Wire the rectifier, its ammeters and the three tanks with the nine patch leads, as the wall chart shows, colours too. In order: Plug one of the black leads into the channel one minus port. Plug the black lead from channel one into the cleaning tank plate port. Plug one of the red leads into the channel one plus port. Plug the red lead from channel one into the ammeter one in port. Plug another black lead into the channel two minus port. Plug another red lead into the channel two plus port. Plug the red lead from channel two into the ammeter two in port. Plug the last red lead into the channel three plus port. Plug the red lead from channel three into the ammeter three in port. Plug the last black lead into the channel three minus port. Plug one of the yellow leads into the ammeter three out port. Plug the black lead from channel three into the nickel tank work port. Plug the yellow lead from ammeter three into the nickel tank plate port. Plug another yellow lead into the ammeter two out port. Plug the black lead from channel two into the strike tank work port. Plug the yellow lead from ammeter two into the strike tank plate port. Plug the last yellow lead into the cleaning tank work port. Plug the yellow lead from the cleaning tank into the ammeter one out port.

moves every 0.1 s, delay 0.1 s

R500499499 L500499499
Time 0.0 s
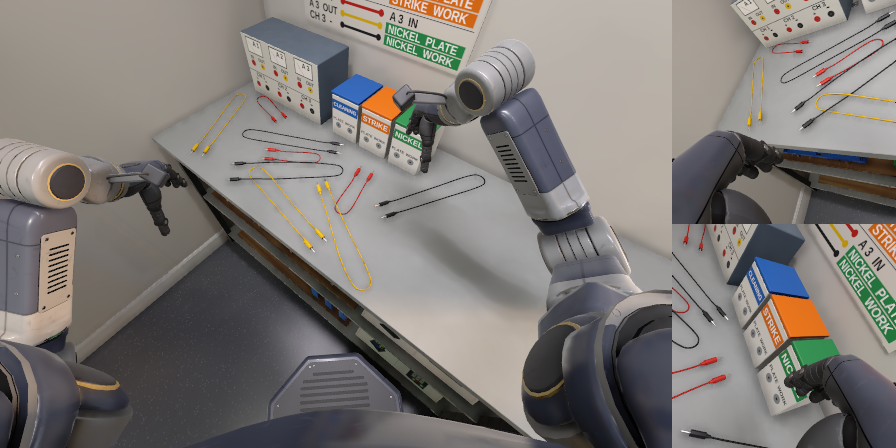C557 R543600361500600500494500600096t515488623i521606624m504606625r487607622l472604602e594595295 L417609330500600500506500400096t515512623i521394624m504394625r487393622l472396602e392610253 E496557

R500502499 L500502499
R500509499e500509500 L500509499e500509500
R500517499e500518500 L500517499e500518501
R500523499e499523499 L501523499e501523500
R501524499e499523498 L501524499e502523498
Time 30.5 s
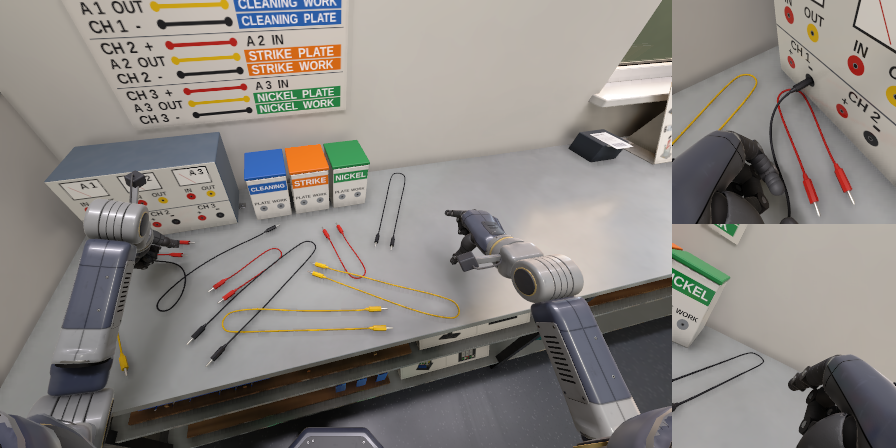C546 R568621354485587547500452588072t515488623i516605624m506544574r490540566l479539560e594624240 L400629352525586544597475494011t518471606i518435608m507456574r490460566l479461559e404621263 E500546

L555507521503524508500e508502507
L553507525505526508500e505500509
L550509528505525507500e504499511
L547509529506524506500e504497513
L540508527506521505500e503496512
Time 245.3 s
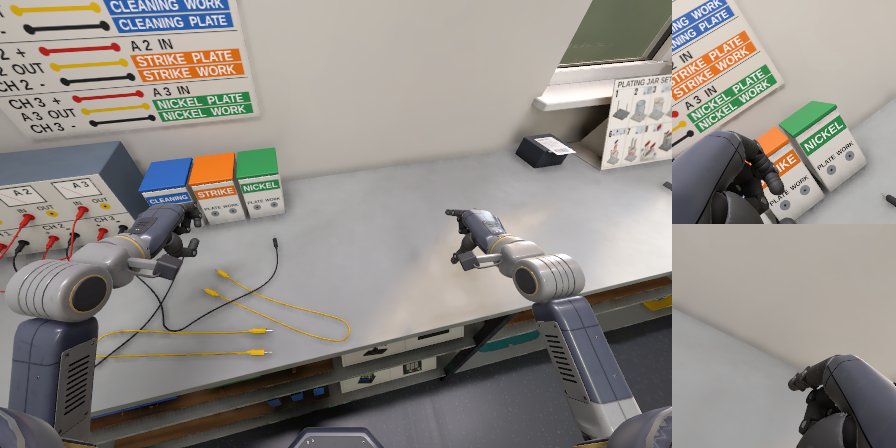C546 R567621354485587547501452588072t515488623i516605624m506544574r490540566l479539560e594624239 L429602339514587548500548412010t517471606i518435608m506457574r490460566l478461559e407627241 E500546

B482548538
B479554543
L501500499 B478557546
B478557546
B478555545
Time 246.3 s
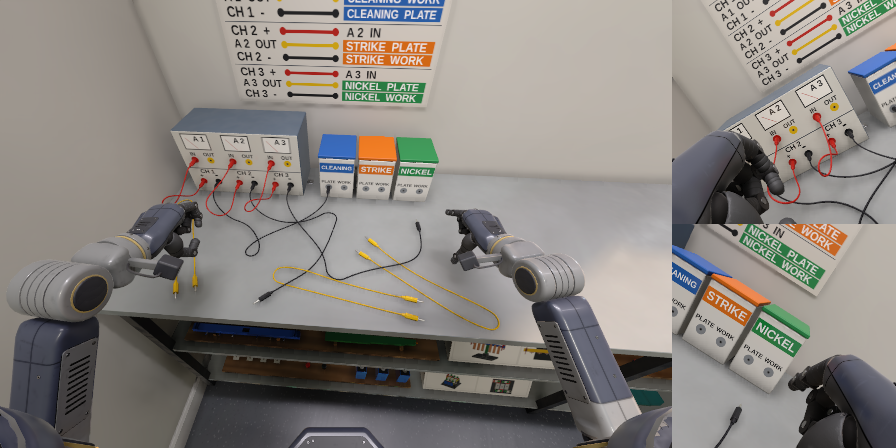C546 R569620355486587547500452588072t515488623i516605624m506544574r490540566l479539560e597624240 L430603340515586548501548412010t517471606i518435608m506457574r490460566l478461559e410627242 E500546

hold
hold
hold
hold
hold
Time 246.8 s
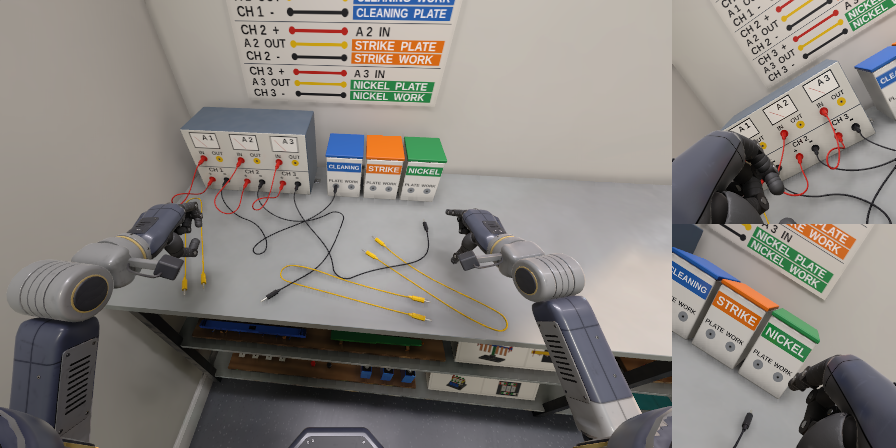C546 R568621354485587547501452588072t515488623i516605624m506544574r490540566l479539560e594624240 L430602340514587548500548412010t517471606i518435608m506457574r490460566l478461559e407627240 E500546

hold
hold
hold
R494502499498502501500t500508501i499492501
R486505499496505503500t500512501i499489501
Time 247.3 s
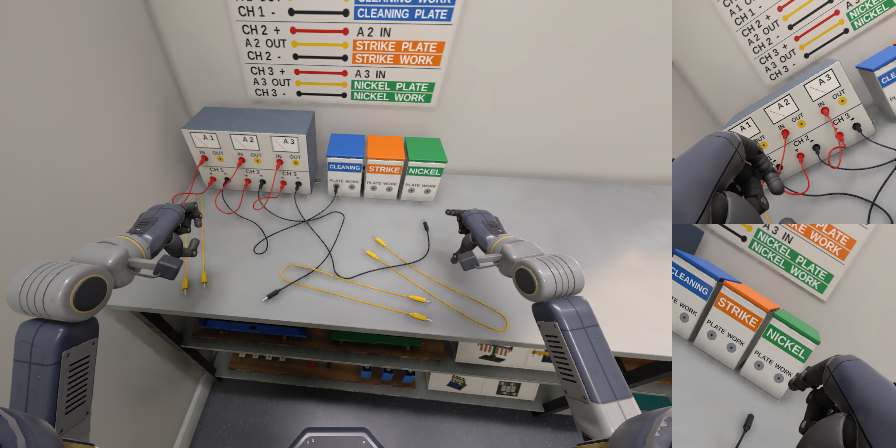C546 R568621354485587547501453588072t515488623i516605624m506544574r490540566l479539560e594624240 L430602340515587548500548412010t517471606i518435608m506457574r490460566l478461559e407627240 E500546

R481507500493509506500t500513501i500488501
R478508500490512508500t500511498i500487492
R476509499489515511500t500511492i500487487
R476509499489517513500t501514483i501487483
R474510500490518514500i501490489
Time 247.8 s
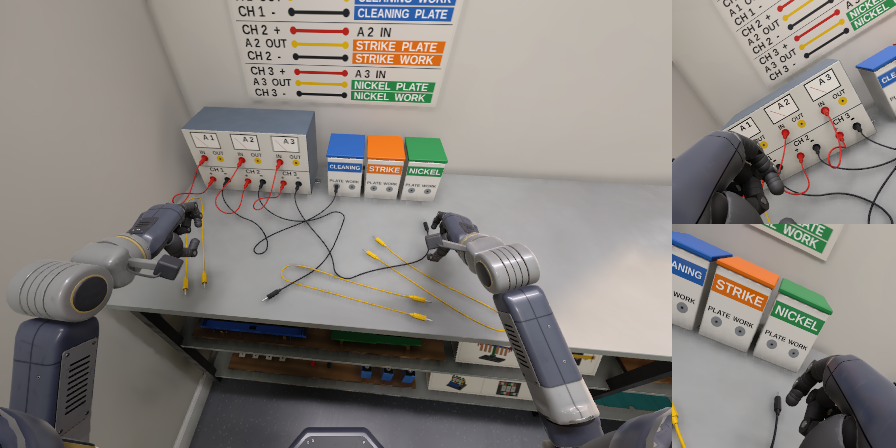C546 R556626354480591536527470592040t515508620i515582616m506544574r490540566l479539560e586628249 L430603340514587548501548412010t517471606i518435608m506457574r490460566l478461559e407627240 E500546

R472510500491518514500t501510489i502490495e489500524
R468512499492518514500t500510496i501490499e488500522
R466514500494517514500t501510499i501495500e485502518
R467515500496513511500t500503500i500496500
R472515500498508508500i500498500
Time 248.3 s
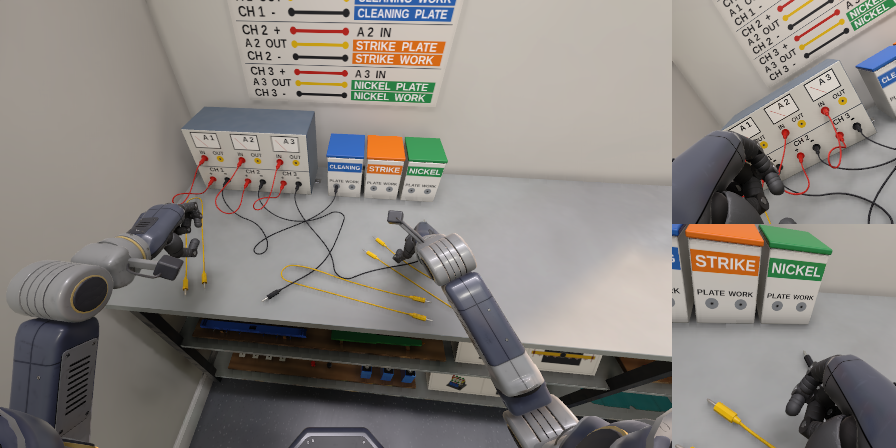C546 R538633354466589531560495580017t517524607i517569608m506544574r490540566l479539560e579630261 L430603339515587548501548412010t517471606i518435608m506457574r490460566l478461559e408627240 E500546

R479513500499504505500t500499500
R486510499500502502500t500503500
R494506499t500501499i500498499l500500499
R498502499500500500500t500506498i501493498m500500498r500500498l500500498
Rt500501499i500498499m500500501r500499500l500500499
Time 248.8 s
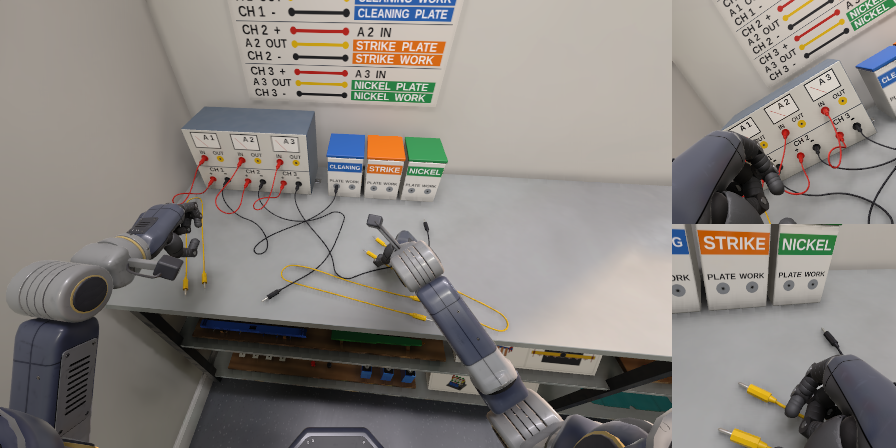C546 R530638355463587532565500576015t517525606i517566607m506543574r490540566l479539560e573631262 L430603339515587548501548412010t517471606i518435608m506457574r490460566l478461559e408627240 E500546

R501499499t501506498i501496498m500500498r500500498l500500499
Rt500499501i499504501m500500501r500500501l500500501
hold
R501499499
R501498499
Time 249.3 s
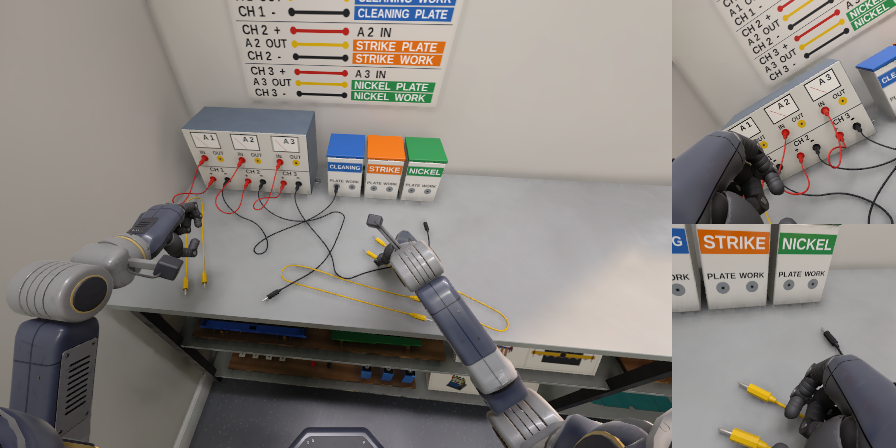C546 R530638355463587532565500576012t517527606i517566607m506543574r490540566l479539560e574631262 L430603339515587548501548412010t517471606i518435608m506457574r490460566l478461559e408627240 E500546

hold
hold
hold
R496504502
R492509506
R490513508500501500500
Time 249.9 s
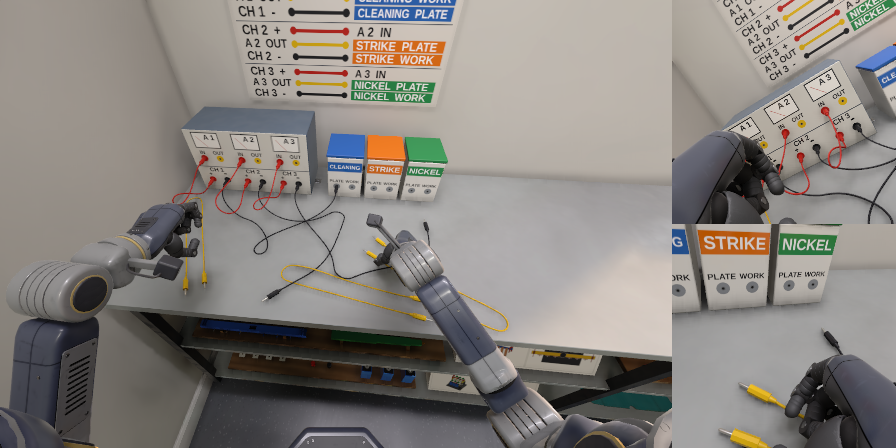C546 R529639355463587532565500576013t517527606i517567608m506543574r490540566l479539560e573631264 L430603339515587548501548412010t517471606i518435608m506457574r490460566l478461559e407627240 E500546

R489515509
R490514507
R494512504e500499504
R497510502
R499507501
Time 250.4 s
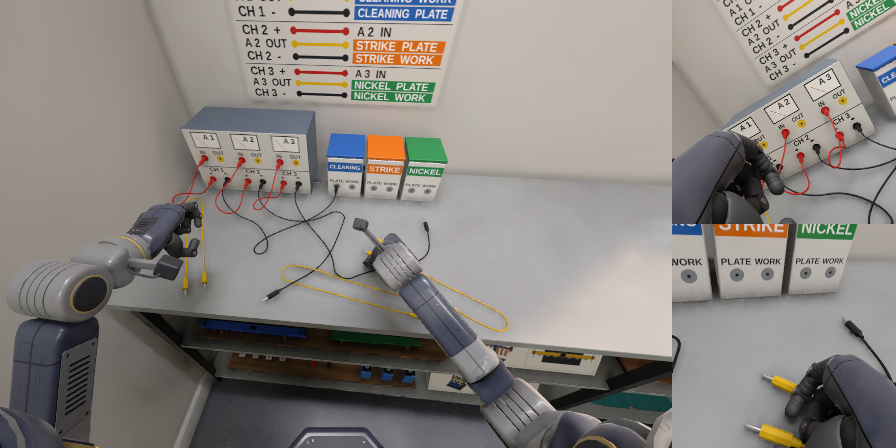C546 R524646359464588532566500575013t517527606i517567608m506543574r490540566l479539560e572630266 L430603339515587548501548412010t517471606i518435608m506457574r490460566l478461559e408627240 E500546

R499504499
R500502499
R500502499
hold
hold
Rt500504500i500495500
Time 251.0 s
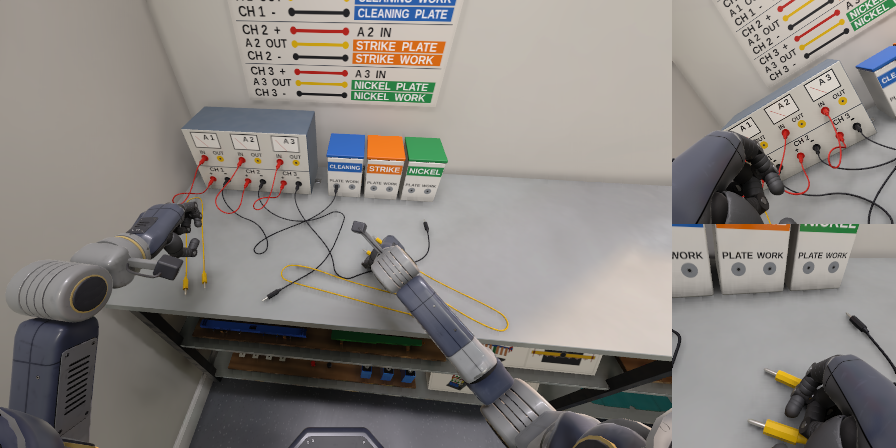C546 R523648360464587532566500575013t517527606i517567607m506543574r490540566l479539560e572631266 L430602340515587548501548412010t517471606i518435608m506457574r490460566l478461559e407627240 E500546

hold
hold
Rt500503500i501495500
Rt500502501
Ri501496501
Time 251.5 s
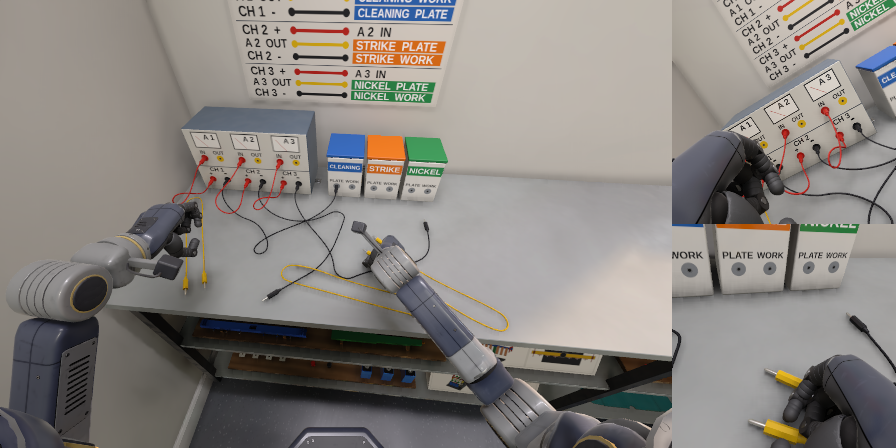C546 R523648360464587532566500575006t518532606i518561607m506543574r490540566l479539560e572630266 L430602340515587548501548412010t517471606i518435608m506457574r490460566l478461559e407627240 E500546

Rt499502501i500496501
Rt499503500i500495500
Rt499503500i500495500
Rt500500499i500499499
Rt500502498i501497498m500500499r500500499l500500499
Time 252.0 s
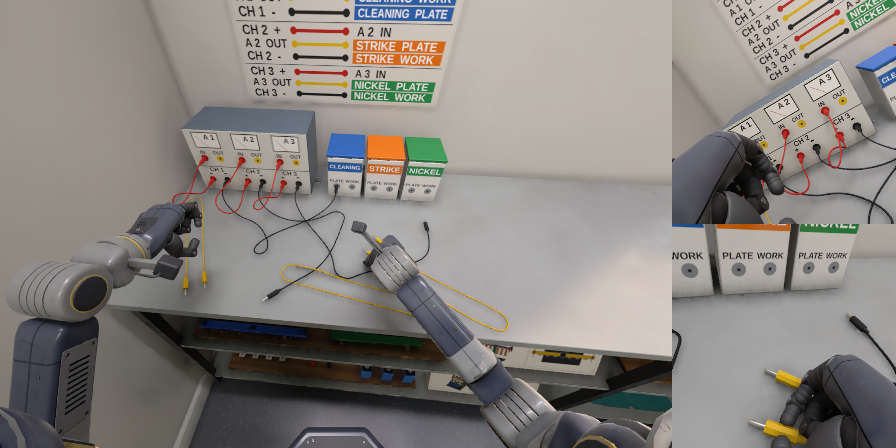C546 R523648360464587532566500575001t518534607i518556608m506543574r490540566l479539560e572630266 L430602340515587548501548412010t517471606i518435608m506457574r490460566l478461559e407627240 E500546

Rt500505497i501495497m500500497r500500497l501500497
hold
Rt500505498i501494498m500500497r500500497
Rt500505498m500500497r500500497l501501497
Rm500500497
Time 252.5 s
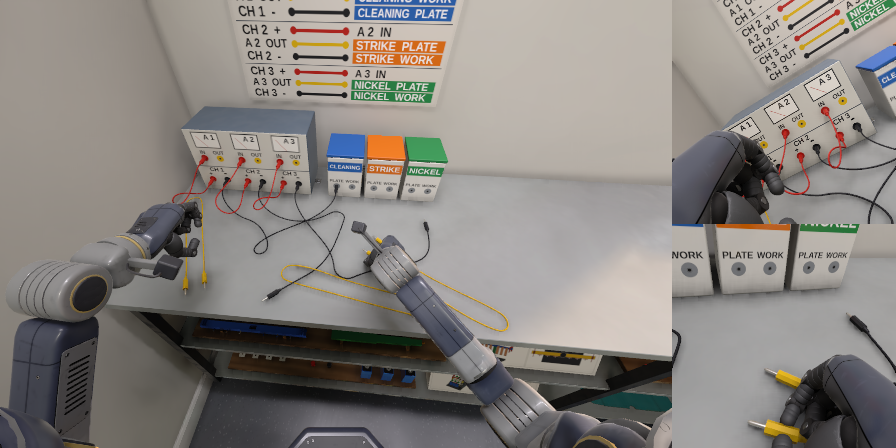C546 R523648360464587532566500575000t518535605i519556607m506543570r490540563l479539557e572631266 L430602340515587548501548412010t517471606i518435608m506457574r490460566l478461559e407627240 E500546

Rm500500497r500500497
R500498499m500500497r500500497l500500498
R500494499
R500488500m500500497r500501497l500500498
R500483500t501502499i500497498l500501498
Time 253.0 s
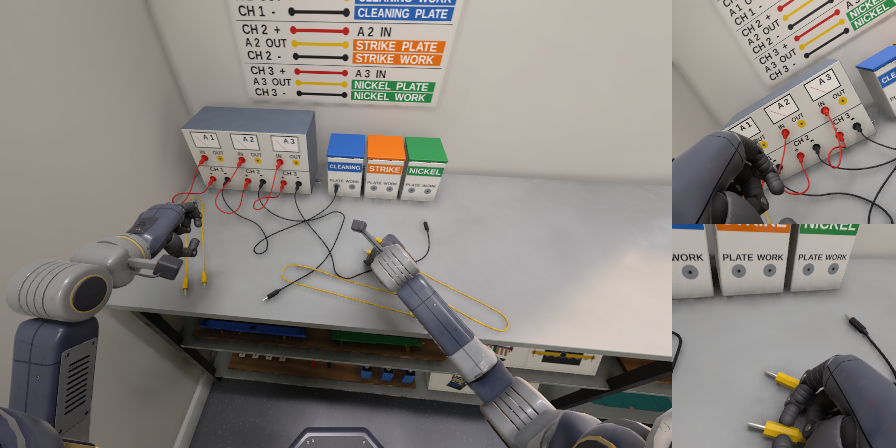C546 R523647360464588532566500575000t518535606i519556608m506544566r490540559l479540553e572630266 L430602339515587548501548412010t517471606i518435608m506457574r490460566l478461559e407627240 E500546

R498479501500501500500m500501499r499502499l500501499
R498475502499502501500m500501501r499501501l500501501
R497470502498504502500e501486527
R496466503497507502500m500500502e498481533
R494465503496509503500e492479535
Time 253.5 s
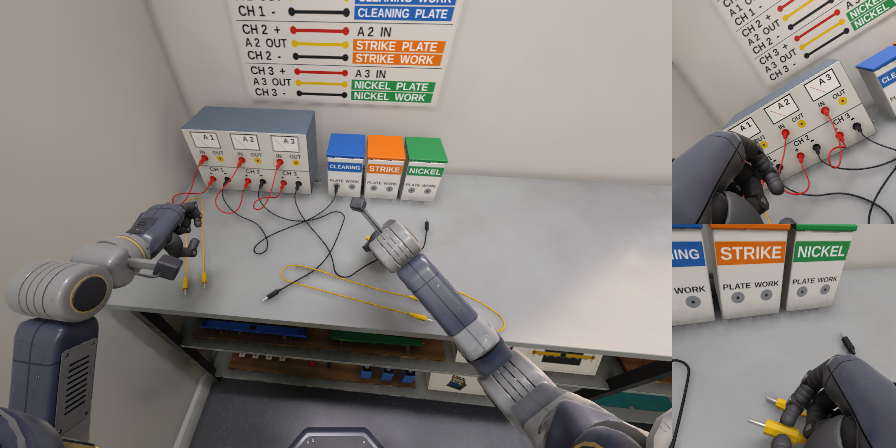C546 R522633361464587532570503572001t518534606i519556608m506544565r490542558l478541553e573626275 L430602339515587548501548412010t517471606i518435608m506457574r490460566l478461559e407627240 E500546

R494466503496510503500e489480533
R495471502497508502500t500502499r500500501e490482526
R496478502499504502500l500499501e493486518
R499486501500502501500
R500494500
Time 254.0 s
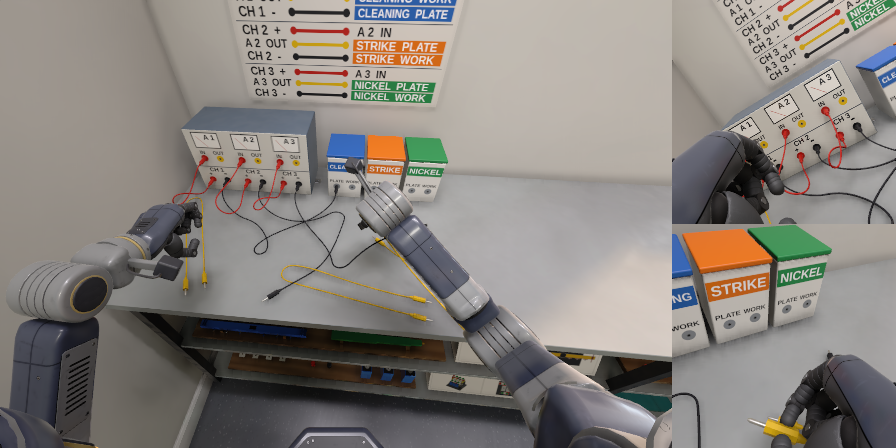C546 R519618363464587533578509561001t518534606i519556608m506544566r490542559l478541554e568616291 L430603339515587548501548412010t517471606i518435608m506457574r490460566l478461559e408627240 E500546

hold
hold
hold
hold
B504504506
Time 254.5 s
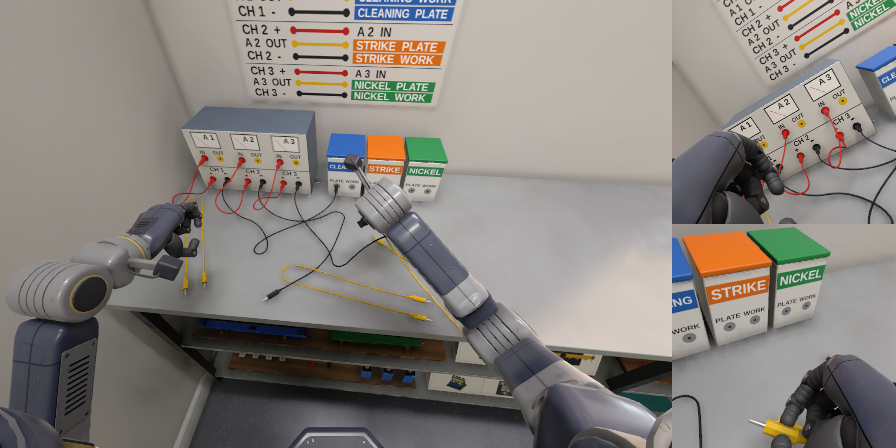C546 R519617363464587533579509561001t518534606i519556608m506544566r490542559l478540554e568615292 L430603339515587548501548412010t517471606i518435608m506457574r490460566l478461559e408627240 E500546

R501499499 B514514519
B525525534
B532533545
B534536548
B532533544
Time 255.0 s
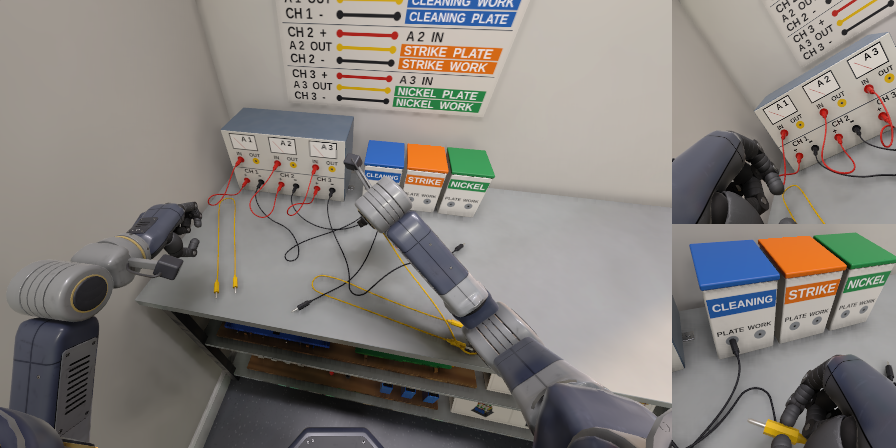C546 R519617363464587533579510561001t518534606i519556608m506544566r490542559l478540554e571615288 L429603340514587548501548412010t517471606i518435608m506457574r490460566l478461559e409627239 E500546

R502498496500500500500 B524525535
B513514520
hold
hold
hold
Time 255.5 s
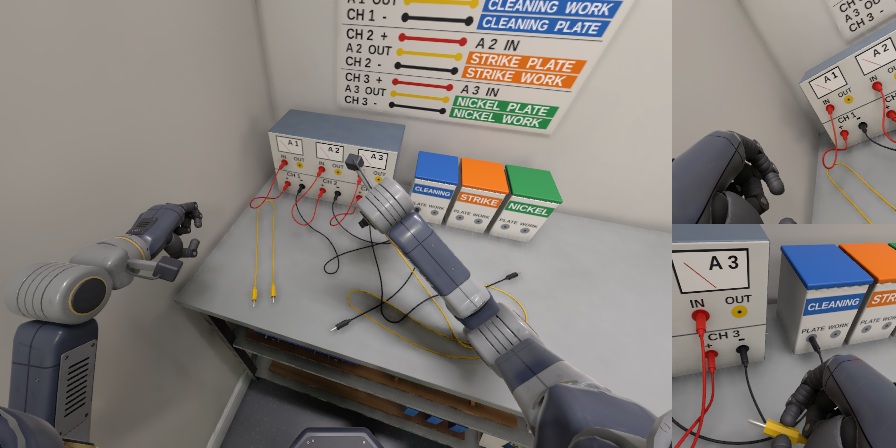C546 R520617362464588532579509561001t518534606i519556608m506544566r490542559l478540554e569615291 L431602339515586548500548413010t517471606i518435608m506457574r490460566l478461559e408627239 E500546

hold
hold
hold
hold
hold
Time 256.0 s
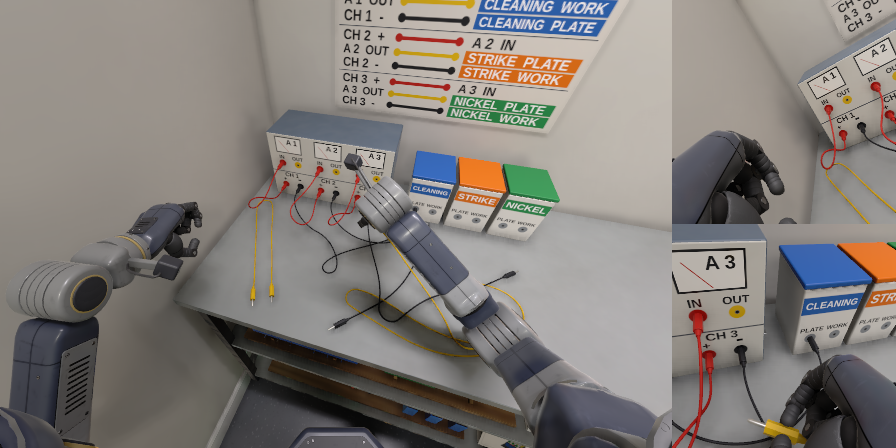C546 R519617363464588532579510561001t518534606i519556608m506544566r490542559l478540554e568615292 L430603339515587548501548412010t517471606i518435608m506457574r490460566l478461559e408627240 E500546

hold
hold
R501499509499503501500
R502499520497508503500
R502499524496514506500
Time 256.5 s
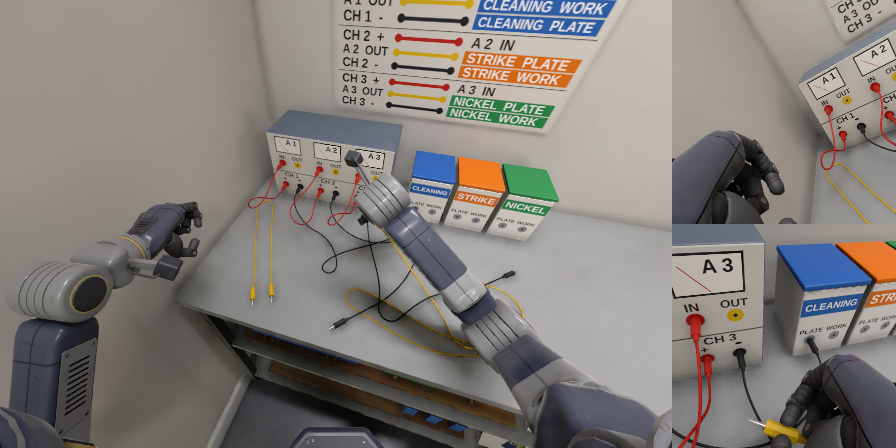C546 R520617368464588532582512556001t518534606i519556608m506544566r490542559l478540554e566613295 L430602339515587548501548412010t517471606i518435608m506457574r490460566l478461559e408627240 E500546

R502499523495519508500
R502499521494523511500
R502499518494525512500
R502500516496526513500t500503499i501496498r500500499l501500499e483485512
R503500514497526513500m500500499l501501499e486487510
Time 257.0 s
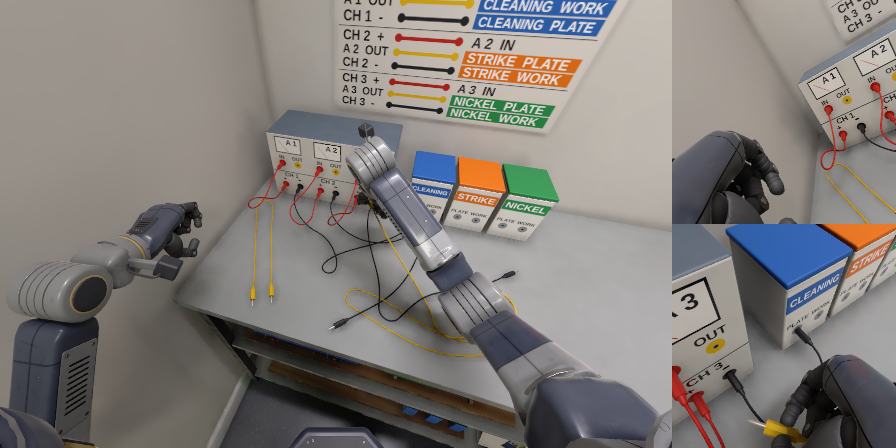C546 R520617380462584540593535515001t518534606i519556608m506544566r490542559l478540554e556605302 L430603339515587548501548412010t517471606i518435608m506457574r490460566l478461559e408627240 E500546

R503500512498524512500t500504498i501495497m500501498r500501498l501501498e487490507
R503501512499522512500t501505497m500500497r500501498l500501498
R503501511501520511500t501505498i501495498m500501498r500501498
R503501510502517509500t501504498i501496498
R504500509502513507500t500503499i500497499
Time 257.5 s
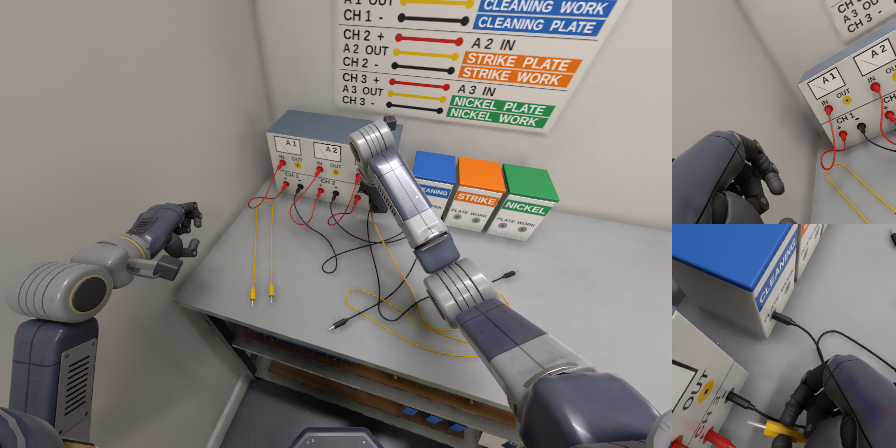C546 R522618386464577553582553480001t518535606i519556608m506545564r490542557l478541552e550601305 L430603339515587548501548412010t517471606i518435608m506457574r490460566l478461559e408627240 E500546

R504500509501510505500t500502499m500500501r500500501l501500501
R504500510501506503500m500499502
R504500510r500499502l501499502
R503500506500500500500m500499502
hold
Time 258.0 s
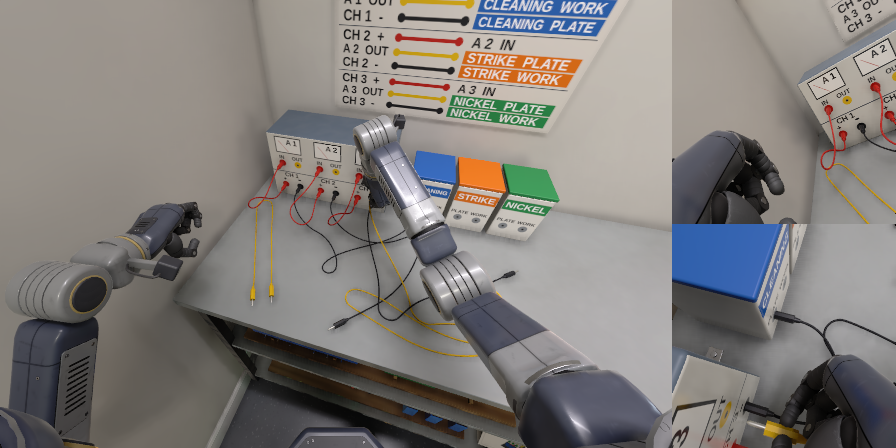C546 R523618392466573559576559471000t518534606i519556608m506544565r490542558l479541553e548598307 L430603339515587548501548412010t517471606i518435608m506457574r490460566l478461559e408627240 E500546

hold
hold
hold
R501499499
hold
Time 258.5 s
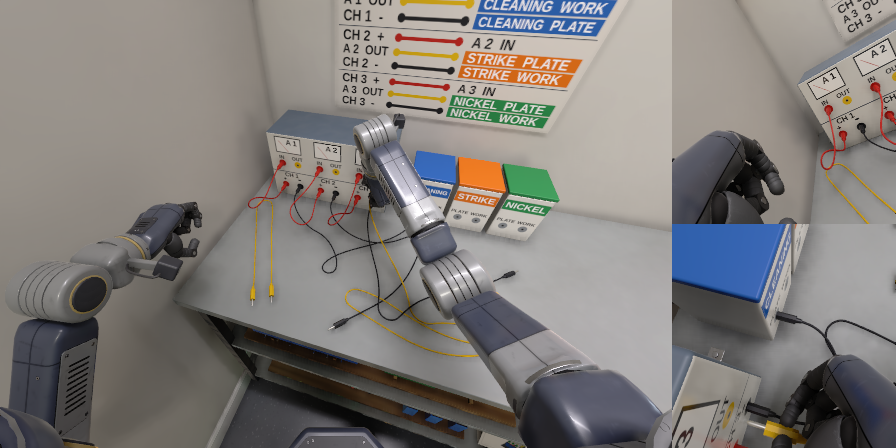C546 R523618393466573559576558471000t518534606i519556608m506544566r490542559l479540553e548598307 L430602339515587548501548412010t517471606i518435608m506457574r490460566l478461559e408627240 E500546

hold
R502499502
R503498505499500501500
R503498505
R502499504
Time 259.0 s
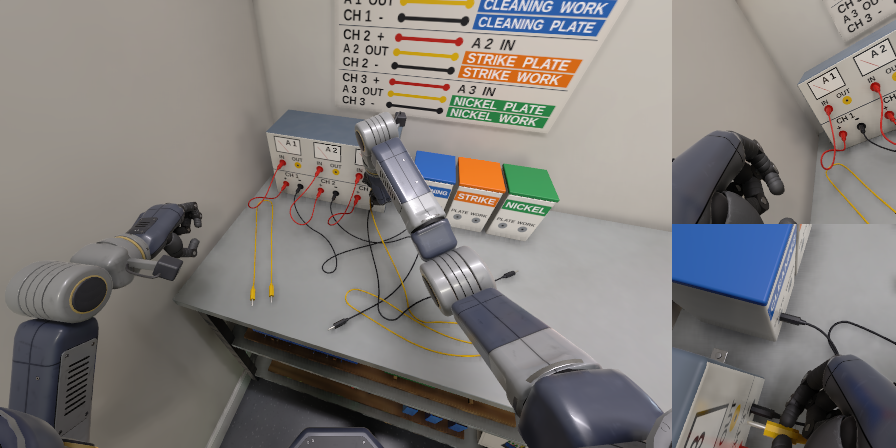C546 R524618394465574558575559470000t518534606i519556608m506544566r490542559l479540553e548596308 L430602339515587548501548412010t517471606i518435608m506457574r490460566l478461559e408627240 E500546

R502499504
R502499503
R502499502
R502499501
R501499501
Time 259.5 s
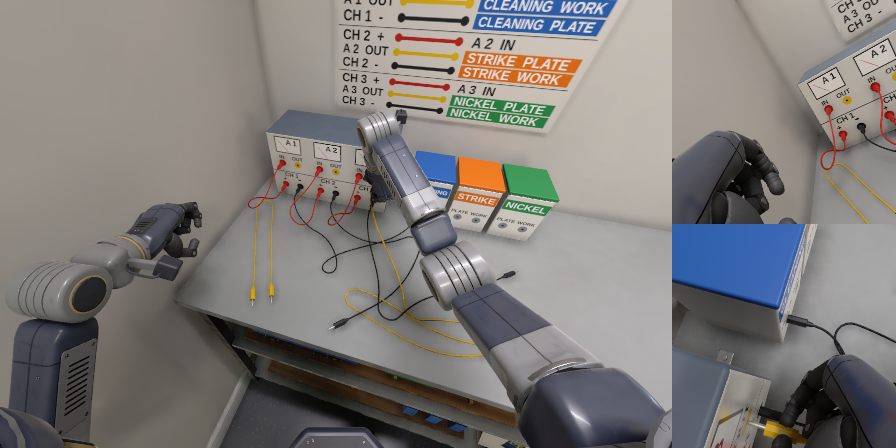C546 R525618397465574558575559470000t518534606i519556608m506544566r490542559l479540553e547594309 L430602339515587548501548412010t517471606i518435608m506457574r490460566l478461559e408627240 E500546

R501499501
R501499501
hold
Rt501503499i501496498
Rt501504498i501495497m500501499r500501499l500501499
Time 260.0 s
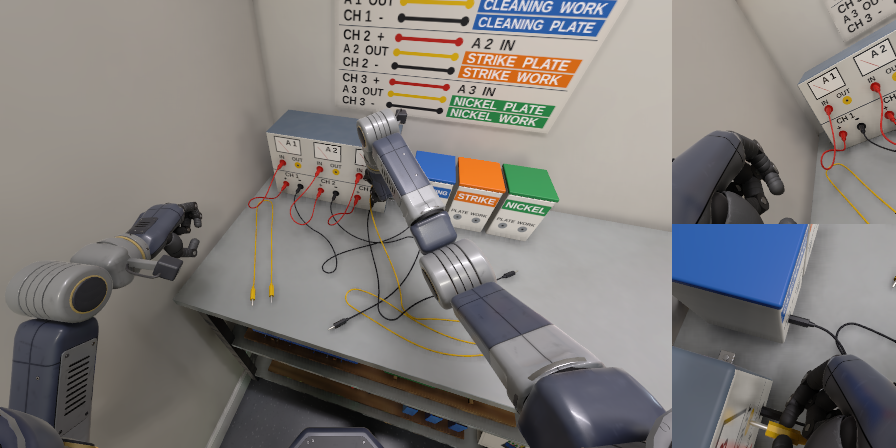C546 R525618397465574558575559470000t517535606i519556608m506544566r490542559l479540553e547593309 L430602339515587548501548412010t517471606i518435608m506457574r490460566l478461559e408627240 E500546

Rm500501498r500501498l500501498
Rt501505498i501494497
R501499498m500500498r500501498
R501499496t501506498i501493497
R500500495t501505498i501494497
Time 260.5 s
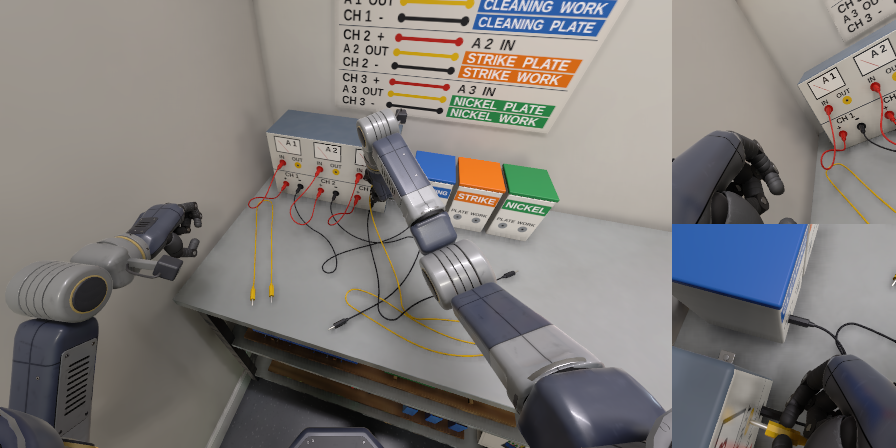C546 R525618397465574558575559470000t518535606i519556608m506545564r490543557l478541552e547593309 L430603339515587548501548412010t517471606i518435608m506457574r490460566l478461559e408627240 E500546

R499500495t501503499i501496498
R500499496499500500500i501497498m500500501r500499501l500500501
Rm500500502r500499502
Rm500500503l500499502
hold
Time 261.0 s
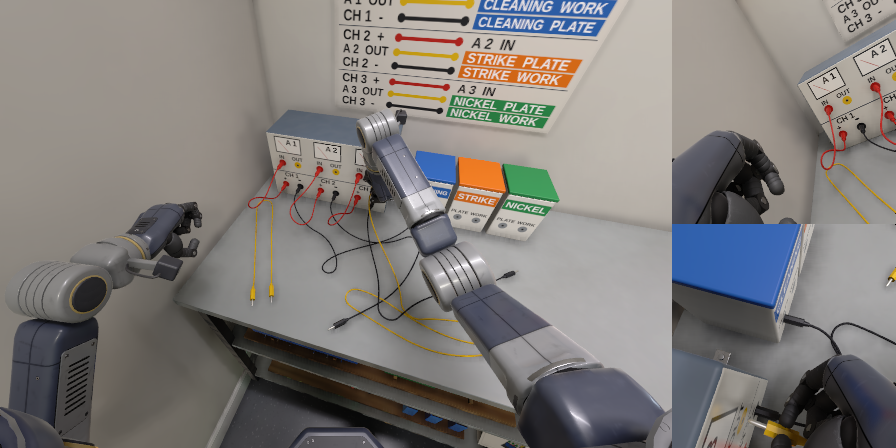C546 R525618396465574557575558470000t518534606i519555608m506544565r490542558l478541552e547594309 L430602339515587548501548412010t517471606i518435608m506457574r490460566l478461559e408627240 E500546

hold
R501500499499497500500
R501501500498494501500
R502500501498496501500
R502499502
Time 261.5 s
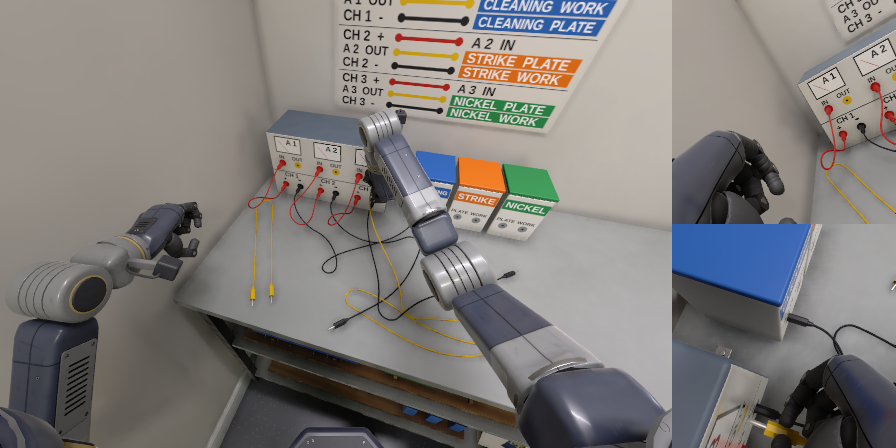C546 R525618396462575554576558473000t518534606i519556608m506544566r490542558l478540553e548594309 L430602339515587548501548412010t517471606i518435608m506457574r490460566l478461559e408627240 E500546

R501499502
R501499501
R502500501
R502500501
hold
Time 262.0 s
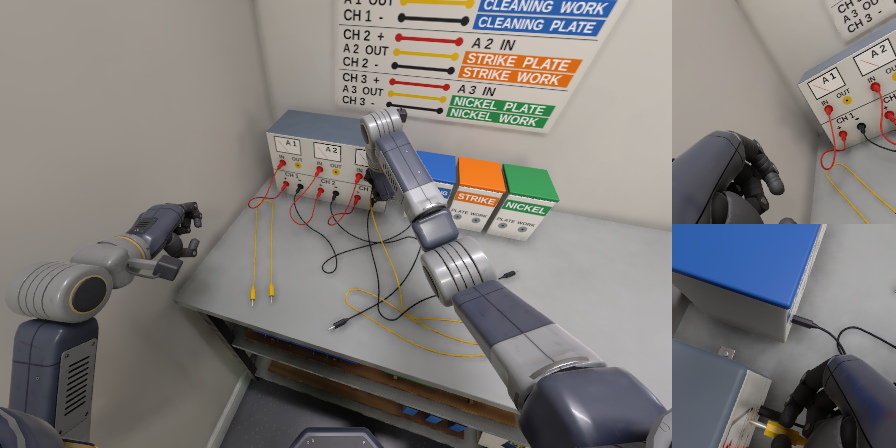C546 R525618397462576553577558472000t518534606i519556608m506544566r490542558l478540553e548592309 L430602339515587548501548412010t517471606i518435608m506457574r490460566l478461559e408627240 E500546

hold
hold
R501499500t501504499i501496497m500499501r500499501l501500501
R501499501t501507497i501492495r500500501
R501498502t502511495i502489493m500500499r500500499l501500499
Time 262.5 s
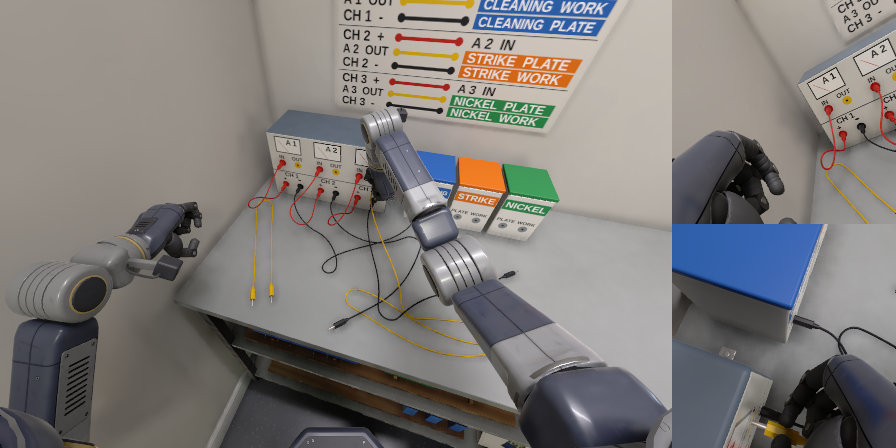C546 R525618398462575553576558472000t518534606i519556608m506544567r490542559l478540554e547592310 L430602339515587548501548412010t517471606i518435608m506457574r490460566l478461559e408627240 E500546

R502498502m500501498l500501498
R502499502t502514493i503487492m500500497r499501498
R503499503t502516491i503485490m500501498r499501498
R503498504t503518490i504483488m500501498l500501499
Rt503519488i504481486
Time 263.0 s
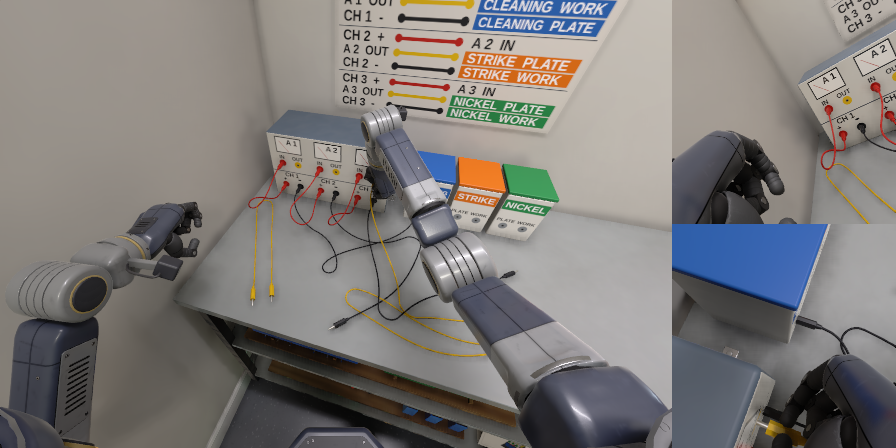C546 R525618399462575553577558472000t518536606i519556608m507545564r490543557l478541552e547590310 L430602339515587548501548412010t517471606i518435608m506457574r490460566l478461559e408627240 E500546

R502498502t504521487i505479484
R503498503t503522486i505478483
R503498504501500501500t504522486
R503499504
R503499504
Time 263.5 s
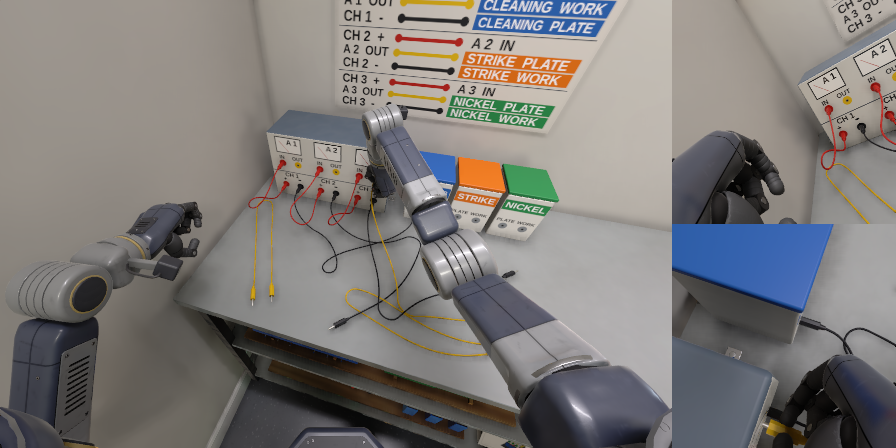C546 R526618400461575553576559473000t517536606i518556609m507545563r490543556l478542551e547589311 L430602339515587548501548412010t517471606i518435608m506457574r490460566l478461559e408627240 E500546

R504499505
R504499506
R504500506
R504499507
R504499505
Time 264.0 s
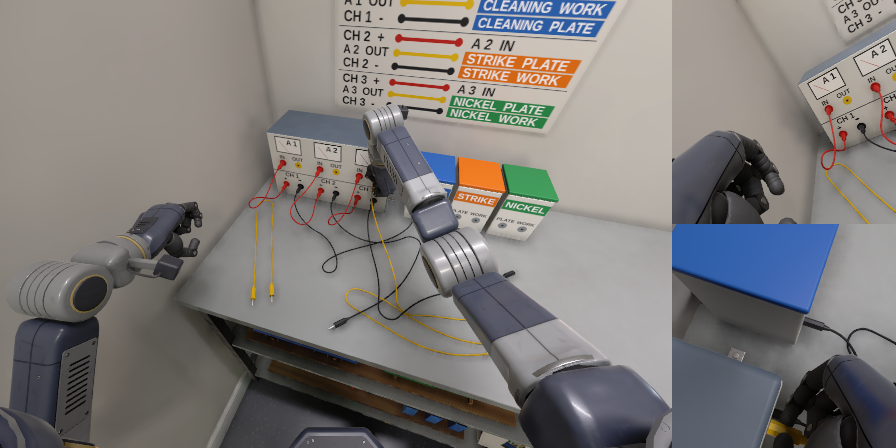C546 R526618402461575553576559473000t517536606i519556609m507545563r490543556l478542551e547588312 L430603340515587548501548412010t517471606i518435608m506457574r490460566l478461559e408627240 E500546

hold
hold
hold
hold
R503499501
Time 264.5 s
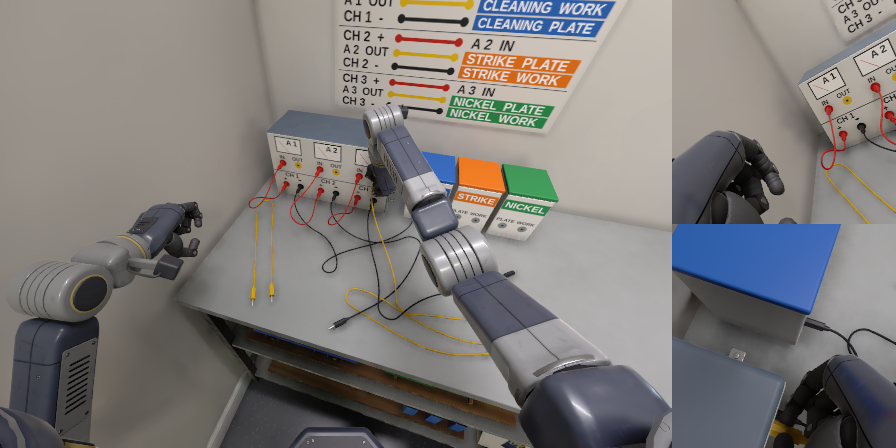C546 R526618402461575553576559473000t517536606i518556609m507545563r490543556l478542551e547588312 L430602340515587548501548412010t517471606i518435608m506457574r490460566l478461559e408627241 E500546

R502499498500500499500
R501499496i506478481
R500499495
R500499495
hold
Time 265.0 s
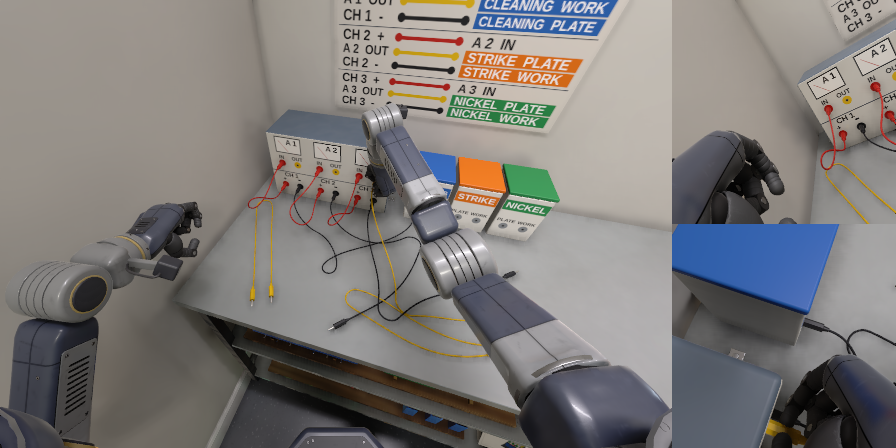C546 R526618400462575553577558473000t518536606i518556609m507545563r490543556l478542551e547589310 L430603339515587548501548412010t517471606i518435608m506457574r490460566l478461559e408627239 E500546

R501499496
hold
hold
R501499498
hold
hold
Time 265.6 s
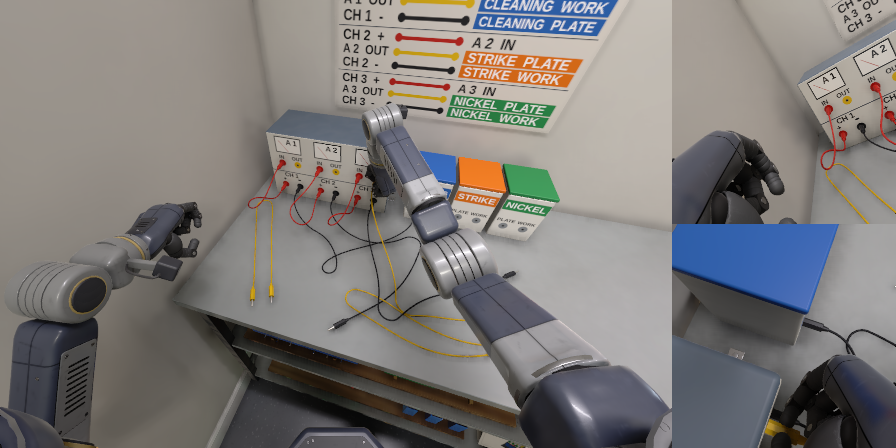C546 R526618400461576553577558473000t518536607i519555609m507545563r490543556l478542551e547589311 L430602339515587548501548412010t517471606i518435608m506457574r490460566l478461559e408627239 E500546

hold
R501499499
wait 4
Rt502513493i503487491
Rt500501499i500498499
Rt500499500i500501500
Rt500497500i500503500
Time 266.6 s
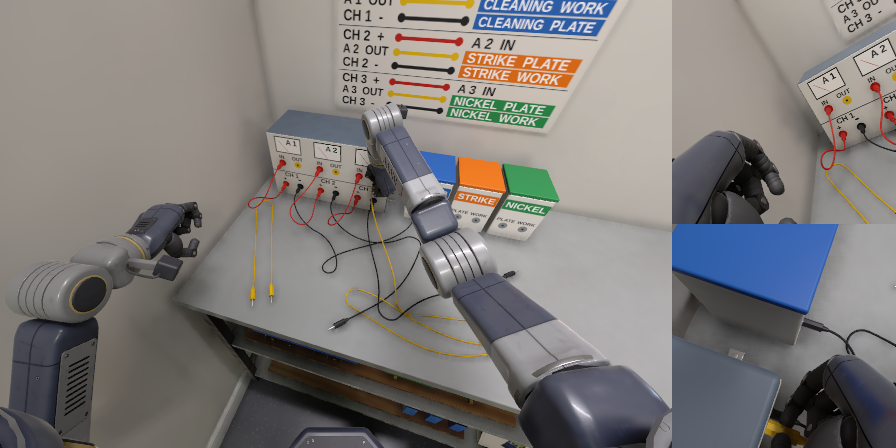C546 R526618401462576553577558473000t518535607i518556609m507545563r490543556l478542551e547588311 L430602339515587548501548412010t517471606i518435608m506457574r490460566l478461559e408627240 E500546

Rt500496501i499504500
Rt500494501i499507499m500499502r500499502l500499501
Rt500496500m500499505l500498503
Rt500499499i500503499m500500506r500498506l501498505
Rm500500506r500500504l501499503
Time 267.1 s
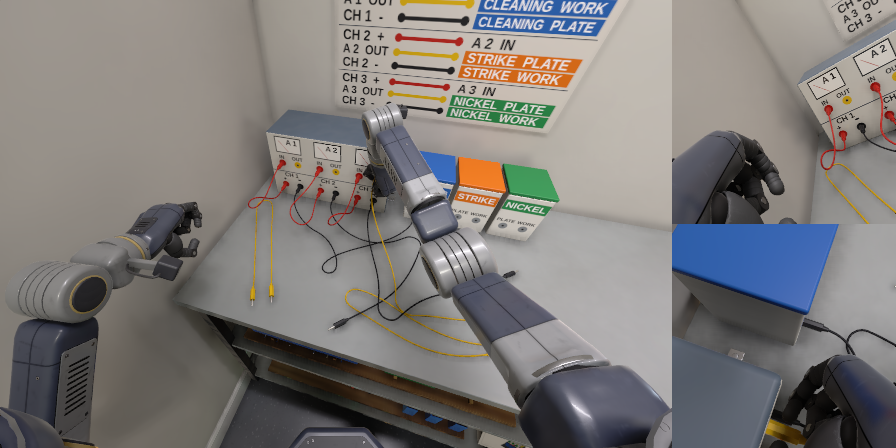C546 R526618401462576553577558473009t518530607i518563608m507544567r490541559l478540554e547588311 L430603339515587548501548412010t517471606i518435608m506457574r490460566l478461559e408627240 E500546

Rm500500506r500499503
Rt499501500m500499505r500500502l500500502
Rr500500502
Rr500500502
Rr500500502l500500502
